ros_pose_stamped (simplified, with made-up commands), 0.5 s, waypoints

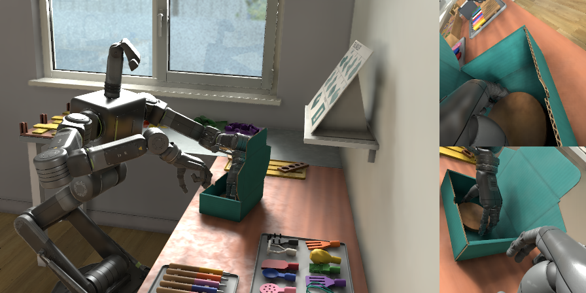R 514 -202 136, 12 13 -98, 70 70 17, 50, tips 15 14 124, 24 79 125, 6 79 125, -10 40 66, -22 39 60. L 569 5 15, 1 -2 -100, -24 97 -2, 96, tips 15 15 122, 21 -107 124, 4 -107 124, -13 -102 122, -28 -97 106. Base. Camera 1130 -1482 731, -37 88 -30, 92 40 4
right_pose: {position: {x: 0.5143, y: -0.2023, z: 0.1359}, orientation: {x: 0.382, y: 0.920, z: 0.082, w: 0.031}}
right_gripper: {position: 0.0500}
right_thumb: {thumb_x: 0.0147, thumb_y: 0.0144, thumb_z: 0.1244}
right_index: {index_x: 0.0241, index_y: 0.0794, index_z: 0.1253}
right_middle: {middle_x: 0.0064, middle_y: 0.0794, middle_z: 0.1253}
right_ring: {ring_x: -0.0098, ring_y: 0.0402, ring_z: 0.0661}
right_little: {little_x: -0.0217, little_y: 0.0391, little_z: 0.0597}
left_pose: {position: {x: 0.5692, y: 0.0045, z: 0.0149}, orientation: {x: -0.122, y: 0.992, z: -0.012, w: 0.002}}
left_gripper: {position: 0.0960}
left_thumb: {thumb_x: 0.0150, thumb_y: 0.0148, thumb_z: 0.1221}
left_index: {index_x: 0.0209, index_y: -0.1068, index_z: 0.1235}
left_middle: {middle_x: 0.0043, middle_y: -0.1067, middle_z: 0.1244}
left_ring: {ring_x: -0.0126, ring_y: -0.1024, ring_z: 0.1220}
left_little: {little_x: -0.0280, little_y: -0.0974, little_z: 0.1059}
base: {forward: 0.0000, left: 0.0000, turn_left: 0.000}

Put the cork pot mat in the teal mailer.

right_pose: {position: {x: 0.5145, y: -0.2016, z: 0.1360}, orientation: {x: 0.382, y: 0.920, z: 0.081, w: 0.031}}
right_gripper: {position: 0.0504}
right_thumb: {thumb_x: 0.0148, thumb_y: 0.0147, thumb_z: 0.1245}
right_index: {index_x: 0.0241, index_y: 0.0799, index_z: 0.1251}
right_middle: {middle_x: 0.0070, middle_y: 0.0798, middle_z: 0.1254}
right_ring: {ring_x: -0.0097, ring_y: 0.0403, ring_z: 0.0669}
right_little: {little_x: -0.0215, little_y: 0.0391, little_z: 0.0597}
left_pose: {position: {x: 0.5695, y: 0.0046, z: 0.0432}, orientation: {x: -0.129, y: 0.992, z: -0.012, w: 0.000}}
left_thumb: {thumb_x: 0.0151, thumb_y: 0.0221, thumb_z: 0.1173}
left_index: {index_x: 0.0209, index_y: -0.1140, index_z: 0.1190}
left_middle: {middle_x: 0.0042, middle_y: -0.1139, middle_z: 0.1197}
left_ring: {ring_x: -0.0127, ring_y: -0.1117, ring_z: 0.1189}
left_little: {little_x: -0.0279, little_y: -0.1031, little_z: 0.1026}
base: {forward: 0.0002, left: -0.0001, turn_left: 0.000}
